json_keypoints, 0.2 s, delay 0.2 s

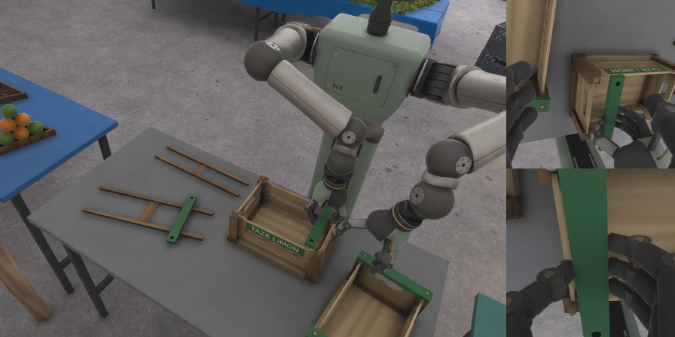R 463 74 986, 0 -1 -100, 2 -100 1, 24, tips 0 -21 144, 23 21 146, 0 21 146, -23 20 146. L 611 192 1114, 2 -36 -93, 3 -93 36, 99, tips 0 59 145, 23 -57 147, 0 -57 147, -23 -57 147. Base. Camera 1181 180 1827, -65 -32 -69, -49 87 6
{"right": {"points": [463.2, 74.8, 1106.1, 462.5, 95.9, 986.0, 463.4, 52.0, 986.2], "thumb": [0.0, -21.0, 143.8], "index": [23.0, 20.7, 146.1], "middle": [0.0, 20.5, 146.4], "ring": [-23.0, 20.5, 146.2]}, "left": {"points": [608.4, 235.6, 1226.3, 613.0, 136.8, 1135.9, 609.0, 247.7, 1092.9], "thumb": [0.0, 59.3, 145.0], "index": [23.0, -57.5, 147.0], "middle": [0.0, -57.4, 146.8], "ring": [-23.0, -57.4, 146.7]}, "base": [0.0, 0.0, 0.000]}

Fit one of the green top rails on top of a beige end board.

{"right": {"points": [455.5, 104.6, 1092.9, 455.6, 119.2, 972.9, 456.0, 89.9, 972.9], "thumb": [0.0, 4.6, 132.1], "index": [23.0, 5.7, 141.1], "middle": [0.0, 4.6, 141.3], "ring": [-23.0, 5.5, 141.2]}, "left": {"points": [609.0, 234.2, 1226.4, 613.5, 135.2, 1136.0, 609.6, 246.8, 1092.9], "thumb": [0.0, 59.7, 145.0], "index": [23.0, -57.8, 147.0], "middle": [0.0, -57.8, 146.7], "ring": [-23.0, -57.8, 146.6]}, "base": [0.1, 0.0, 0.000]}
